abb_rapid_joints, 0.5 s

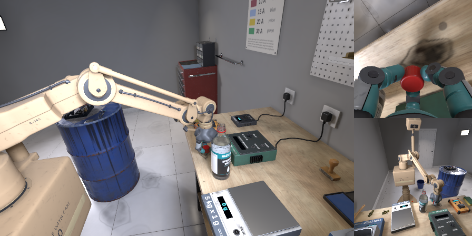R joints -21 77 122 0 90 -10, 720 271 48, 0 0 -100, 85 52 0, 27, tips 0 -25 118, 20 12 118, -20 12 118. Torso joints 265. Camera 562 -408 571, 4 89 -45, 99 -10 -10
MoveAbsJ [-21.5,77.0,121.7,-0.1,89.9,-9.9], vmax, fine, tool0;
g_MoveTo 27.2;
Set_thumb [0.0,-24.9,118.1];
Set_index [20.4,11.7,117.9];
Set_middle [-20.5,11.8,117.8];
Set_torso [265.0];

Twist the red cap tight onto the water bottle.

MoveAbsJ [-21.4,63.7,111.3,-0.1,89.7,-56.1], vmax, fine, tool0;
g_MoveTo 12.5;
Set_thumb [0.0,-6.6,105.5];
Set_index [-2.6,-1.6,95.4];
Set_middle [2.3,-1.3,95.7];
